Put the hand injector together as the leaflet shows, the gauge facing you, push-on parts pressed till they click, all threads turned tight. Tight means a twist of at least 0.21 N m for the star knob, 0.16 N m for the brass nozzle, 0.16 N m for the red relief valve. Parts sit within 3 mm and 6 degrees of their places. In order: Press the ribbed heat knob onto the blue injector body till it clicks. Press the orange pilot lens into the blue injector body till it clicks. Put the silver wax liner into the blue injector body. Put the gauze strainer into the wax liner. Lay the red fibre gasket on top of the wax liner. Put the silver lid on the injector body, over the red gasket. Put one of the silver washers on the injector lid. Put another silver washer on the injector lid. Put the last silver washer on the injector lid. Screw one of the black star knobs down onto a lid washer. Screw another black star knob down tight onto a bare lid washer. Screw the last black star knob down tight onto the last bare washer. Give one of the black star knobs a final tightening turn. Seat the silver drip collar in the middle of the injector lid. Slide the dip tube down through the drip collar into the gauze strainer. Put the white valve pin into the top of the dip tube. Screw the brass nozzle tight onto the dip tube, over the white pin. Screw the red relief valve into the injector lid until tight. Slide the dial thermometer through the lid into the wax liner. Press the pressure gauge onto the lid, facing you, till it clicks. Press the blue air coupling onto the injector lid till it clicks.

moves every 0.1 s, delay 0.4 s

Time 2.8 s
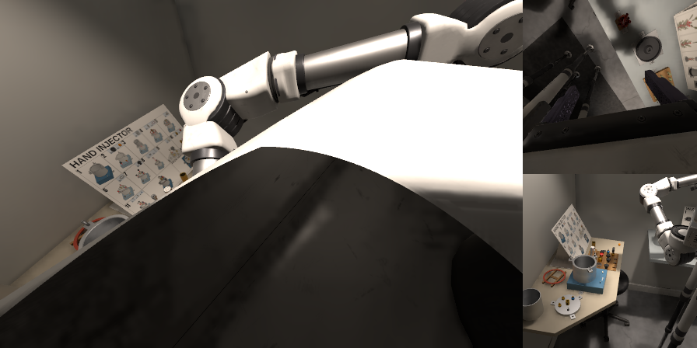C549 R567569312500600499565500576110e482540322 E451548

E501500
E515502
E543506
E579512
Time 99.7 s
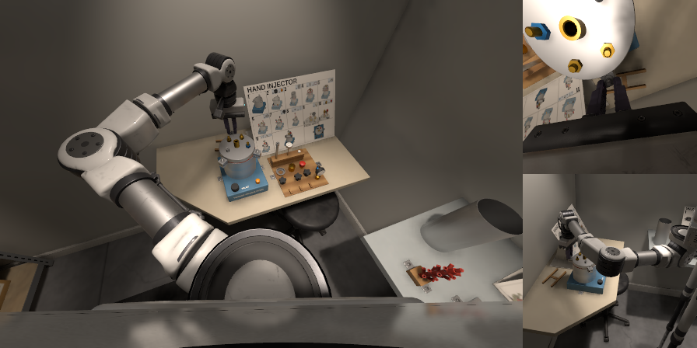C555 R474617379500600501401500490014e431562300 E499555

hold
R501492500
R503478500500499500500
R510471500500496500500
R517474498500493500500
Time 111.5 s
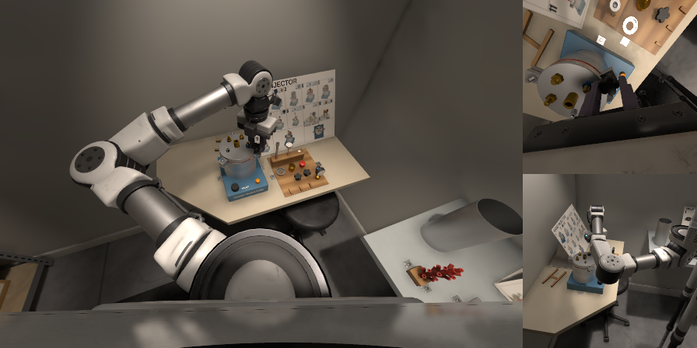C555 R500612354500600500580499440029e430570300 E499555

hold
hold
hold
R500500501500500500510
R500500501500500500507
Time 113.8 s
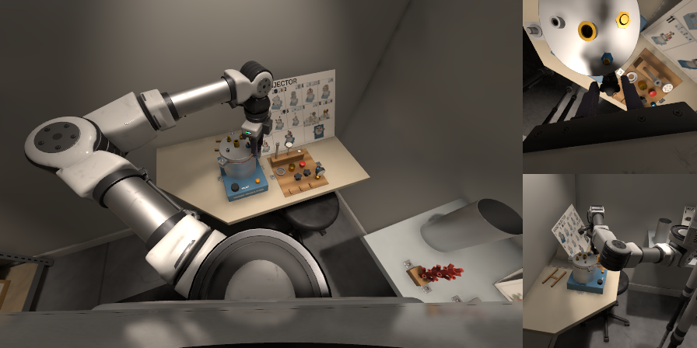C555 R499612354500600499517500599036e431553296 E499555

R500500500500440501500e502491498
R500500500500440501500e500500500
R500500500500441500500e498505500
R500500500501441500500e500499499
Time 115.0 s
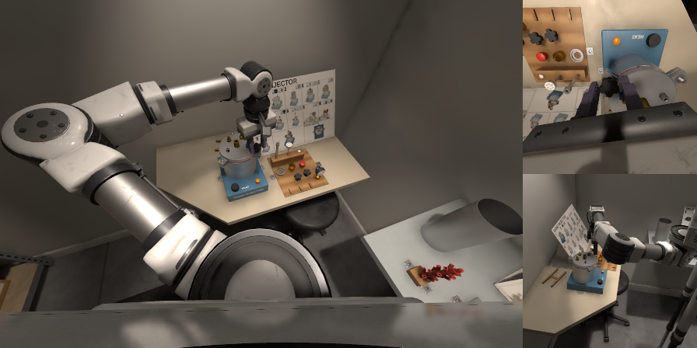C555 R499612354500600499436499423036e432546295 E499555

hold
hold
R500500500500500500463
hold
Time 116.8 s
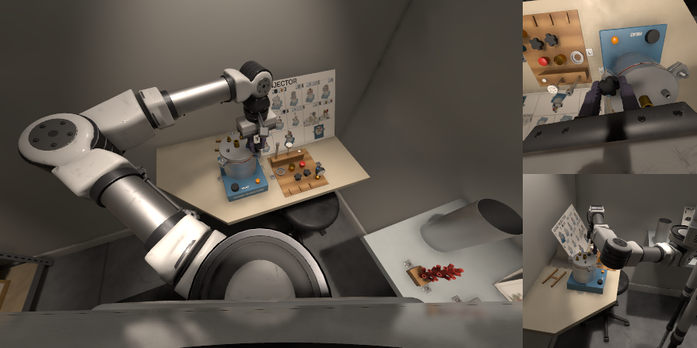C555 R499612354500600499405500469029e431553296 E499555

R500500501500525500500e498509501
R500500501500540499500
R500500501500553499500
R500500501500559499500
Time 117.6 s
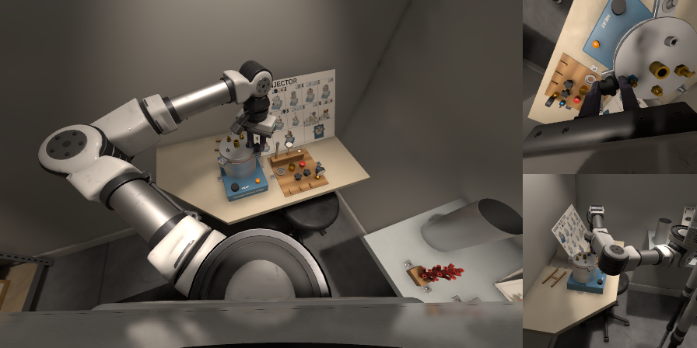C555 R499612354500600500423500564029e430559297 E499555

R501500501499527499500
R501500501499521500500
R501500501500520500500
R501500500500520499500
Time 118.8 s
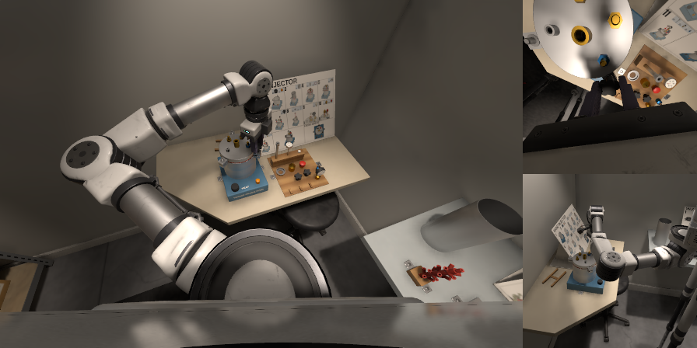C555 R500612355500600500564500577029e430565299 E499555

R501500499499560500500e500487498
R500500499500560500500
R500500499500551500500
R500500499499530500500
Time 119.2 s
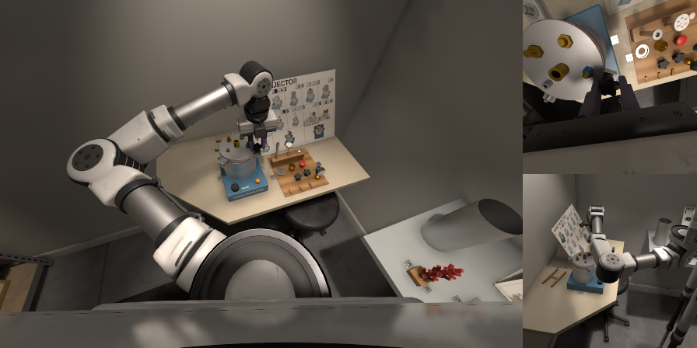C555 R500612355500600500600500504029e430567299 E499555

hold
R500500499500502500500
hold
hold
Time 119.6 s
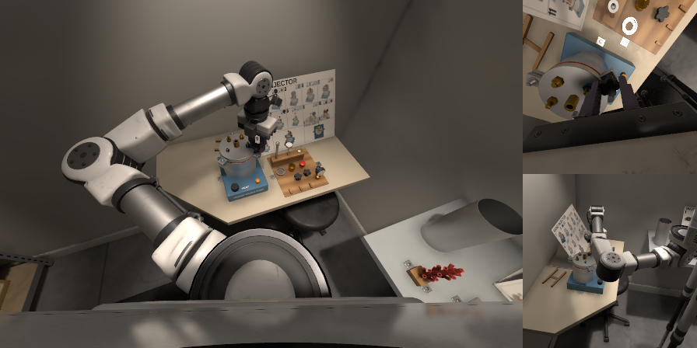C555 R500612354501600500580499441029e430567299 E499555

R500500499500500500510
R500500499500499500507
hold
hold
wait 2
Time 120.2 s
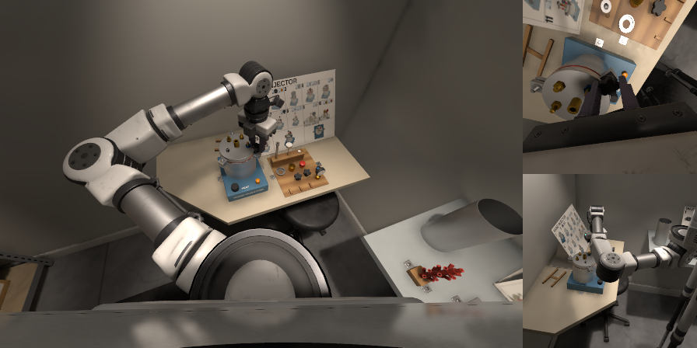C555 R500612354501600500580500440029e430567299 E499555

hold
R500499500500500500500
R500500501500499500500
R500500501500481500500
R500500500500459500500
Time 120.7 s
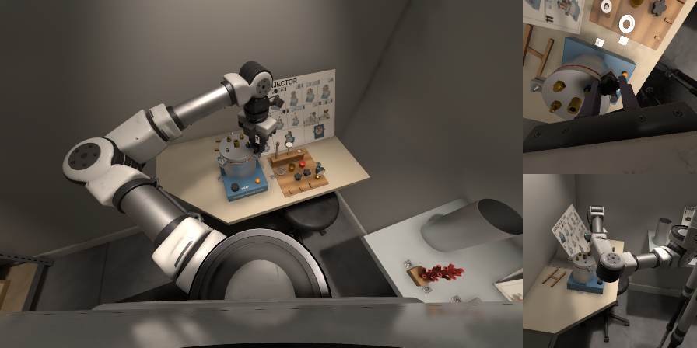C555 R500612354501600500580500440036e430567299 E499555

R500499500500444500500
R500500499499440500500
R500500500499440500500
R499500500500440500500
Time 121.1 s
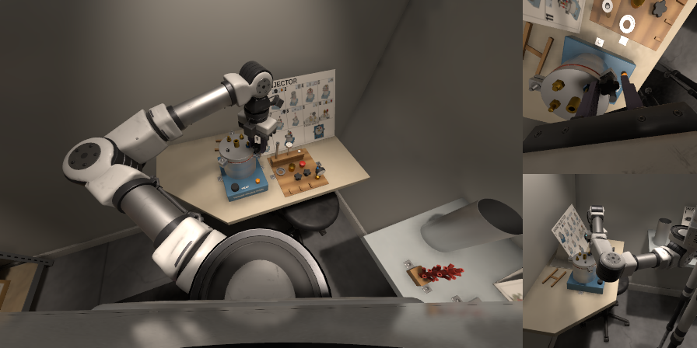C555 R500612354501600500589499454036e430565298 E499555

R500500500500440500500
R500500500500440500500
R500500500500440500500
R500500500500440500500
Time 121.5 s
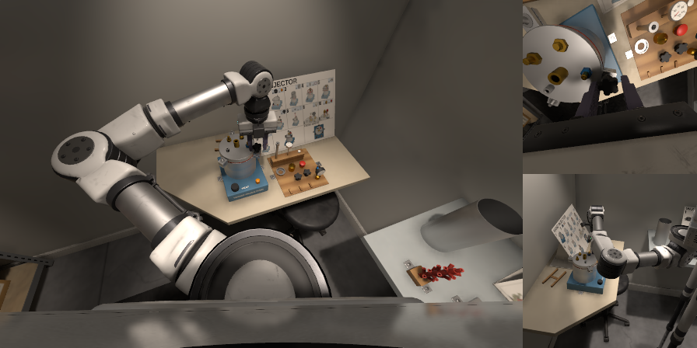C555 R500612354500600500590500544036e430560298 E499555

R500500499500440500500
R500500500500440500500
R500499500500440500500
R500500500500440500500
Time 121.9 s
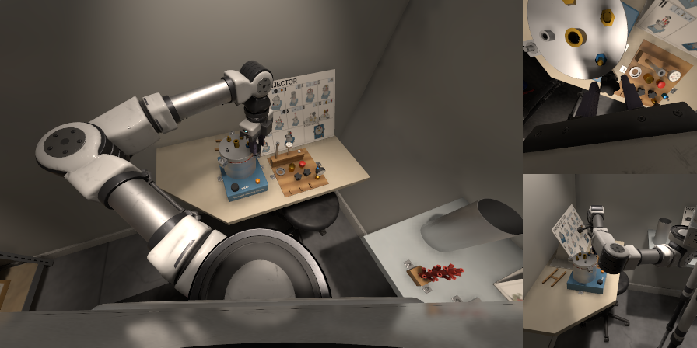C555 R500612354500600500537500593036e430554296 E499555

R500500500500440501500
R500500500500440500500e501498500
R500500500500440500500e499504501
R499500500500440500500
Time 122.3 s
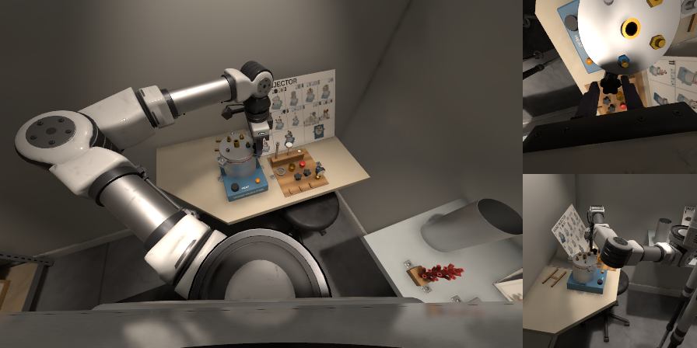C555 R500612354500600500447500584036e432548295 E499555

R500500500500440501500e499501500
R500500500500440501500
R500500500500441500500e499502500
R499499500500440500500e499503500
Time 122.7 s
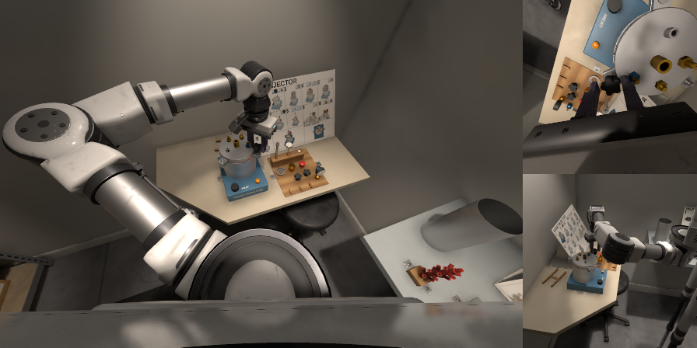C555 R500612354501600499404501527036e432546295 E499555

R500500500500440500500
R500501500500442501500e500502501
R500500500500459501500e499507502
R500500500500481500500
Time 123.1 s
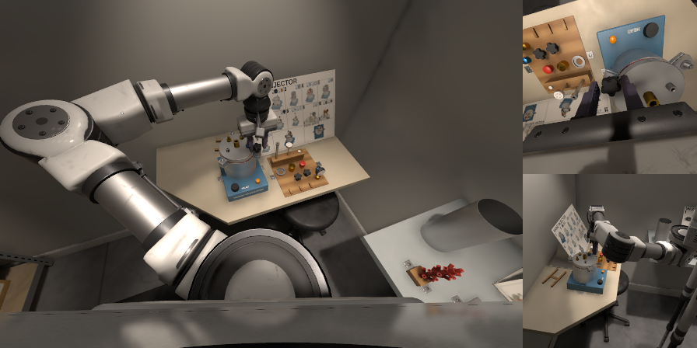C555 R500612354501600499421500438036e432547295 E499555

hold
hold
hold
R501500500500500500463
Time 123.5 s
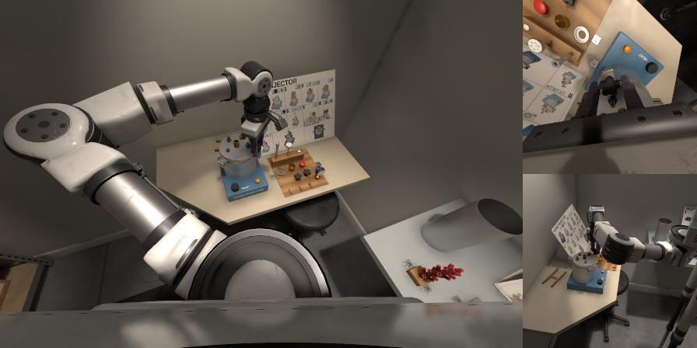C555 R500612354500600499468500405036e432548295 E499555

hold
hold
hold
hold
hold
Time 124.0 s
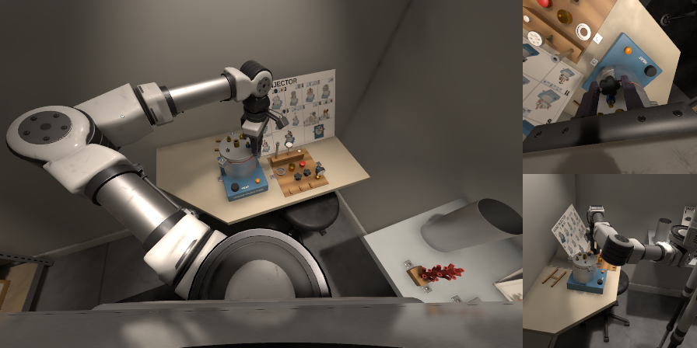C555 R500612354500600499468499405031e432548295 E499555

R500500501500508500500
R500500501500528500500
R499500501501546500500
R499500501501554499500
R499500502500551499500
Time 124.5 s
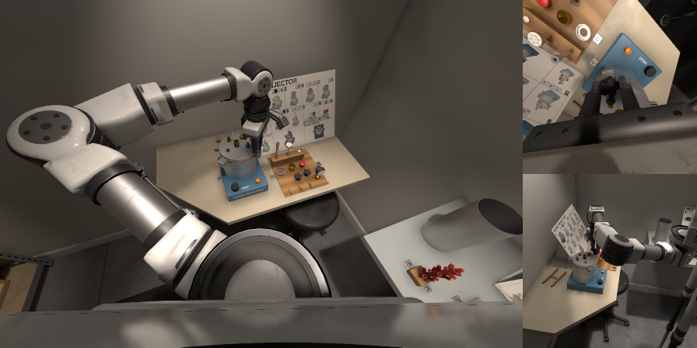C555 R500612354500600499465499406029e432548295 E499555

R500500502500538500500
R500500502501525499500
R500499502501519499500
R500499502501519500500
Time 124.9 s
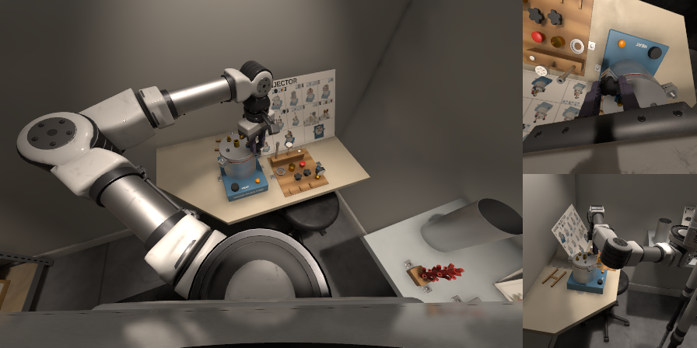C555 R499612354500600499415500448029e431553296 E499555

R500499502501519500500
R500499502500524499500e499509502
R500499502500537499500
R500499503501549499500
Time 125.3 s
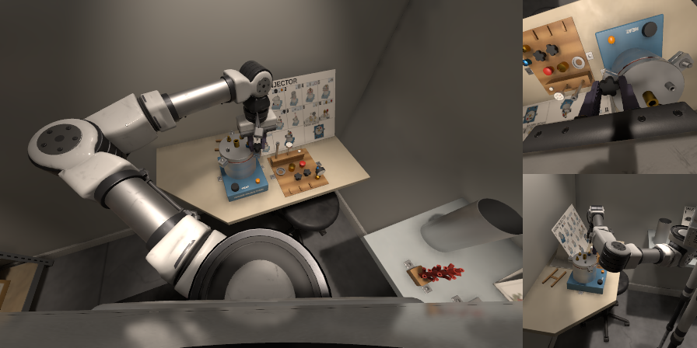C555 R499612354500600499403500477029e430555296 E499555

R501499503501555499500
R501499503500551499500
R501499502500538499500
R501499502500525499500
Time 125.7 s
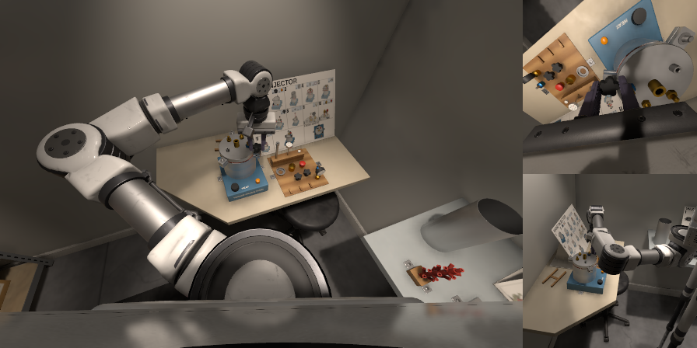C555 R499612354500600499403500524029e430559297 E499555

R501499502500519499500
R502499502500519499500
R502499502500519499500
R502499502500524499500
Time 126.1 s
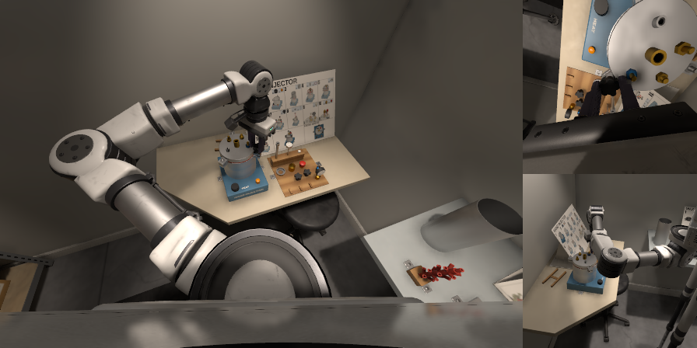C555 R499612354499600499430500572029e430562298 E499555

R502499502500537499500
R502499502500549498500
R502499502500555498500
R502499501499551499500e500502501
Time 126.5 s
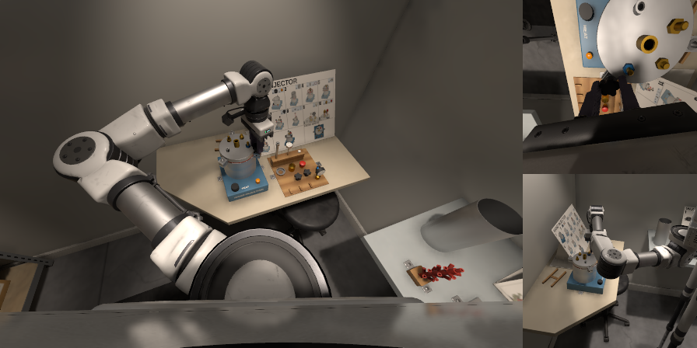C555 R499612354499600499448500586029e430563298 E499555

R502499501500538499500e501493500
R502499501500526499500
R502499501500520500500
R502499501500519500500
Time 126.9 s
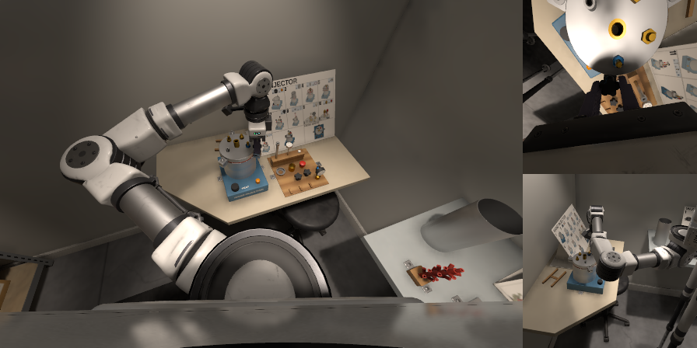C555 R499612355500600500520500598029e430566299 E499555

R502499500500519499500
R502499500499524500500
R502499500499537500500
R502499500500549499500
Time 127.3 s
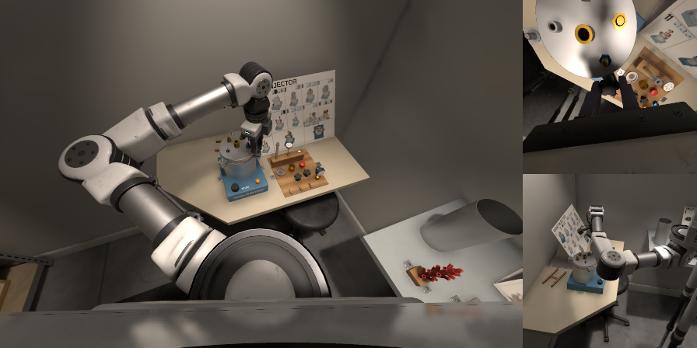C555 R500613355500600500547500588029e430565299 E499555

R502499500500555499500e501497500
R502499499499556500500e500492499
R502499499499556500500
R501499499499551500500
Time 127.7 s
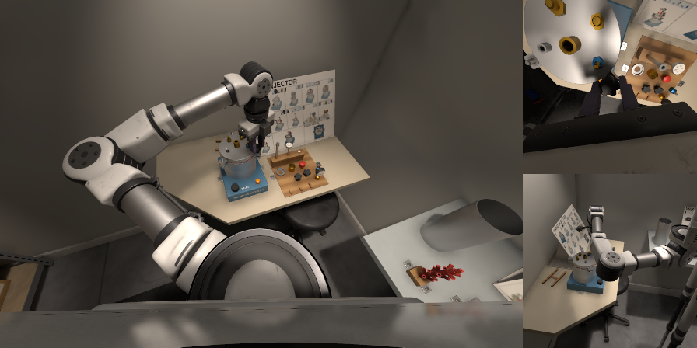C555 R500613355500600500584500554029e430568299 E499555

R501499499500538500500
R501499499500525500500
R501499499500519500500
R501499499500518500500
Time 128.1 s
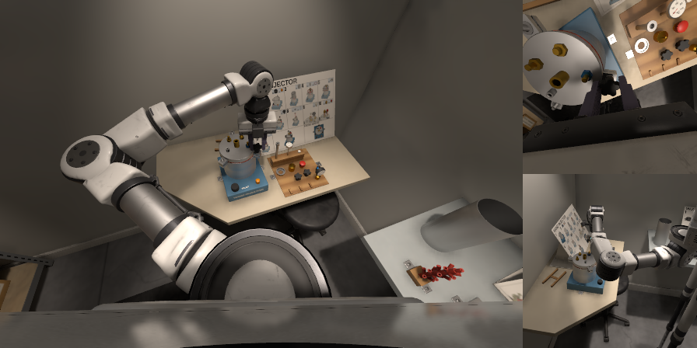C555 R500612355500600500599500490029e430567299 E499555

R500499500500519500500
R500499500500516500500
R500499500500509500500
hold
